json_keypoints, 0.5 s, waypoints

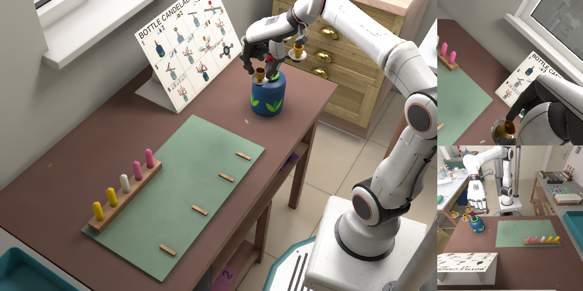R 474 -228 1027, 0 0 -100, 100 0 0, 17, tips 21 40 176, 22 94 178, 9 62 102, -14 57 93, -31 57 82. Camera 188 834 1934, 24 -62 -75, -93 -37 1
{"arm": {"points": [473.8, -228.3, 1147.0, 455.6, -227.7, 1026.9, 492.9, -227.8, 1027.0], "thumb": [21.2, 39.5, 176.1], "index": [21.9, 93.9, 177.6], "middle": [8.8, 62.4, 101.8], "ring": [-13.8, 57.2, 93.3], "little": [-31.2, 57.3, 82.1]}}

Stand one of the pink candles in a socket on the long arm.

{"arm": {"points": [499.2, -195.5, 1175.6, 481.4, -195.0, 1055.5, 517.9, -194.8, 1055.6], "thumb": [22.1, 41.5, 175.1], "index": [22.5, 91.2, 176.7], "middle": [8.8, 61.2, 104.4], "ring": [-13.9, 57.2, 93.4], "little": [-29.5, 55.4, 83.6]}}
